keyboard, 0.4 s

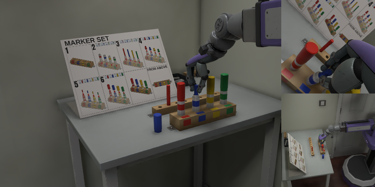R 164 306 900, 0 100 0, -56 0 83, 6, tips 15 36 122, 24 57 121, 7 57 123, -8 30 72, -17 31 65. Base. Camera 425, -2 33 94, 100 5 0

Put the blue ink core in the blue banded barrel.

> f7 s1 thumb 0 -5 1 index 0 3 0 middle 0 3 1 ring 0 0 1
